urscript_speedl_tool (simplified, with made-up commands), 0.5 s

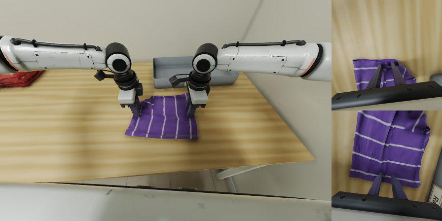R 107 417 310, -1 100 5, -4 -5 100, 32. L -130 416 312, 0 100 5, -4 -5 100, 32. Base. Head 3 53. Camera 435, 0 80 61, 100 0 0

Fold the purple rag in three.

right: speedl(in_tool([0.000, 0.010, -0.021, 0.02, 0.00, 0.00]), a=5)
right: rq_move(191)
left: speedl(in_tool([0.000, 0.010, -0.021, 0.03, 0.00, 0.00]), a=5)
left: rq_move(192)
set_base([0.000, 0.000, 0.000])
set_head([0.00, 0.00])
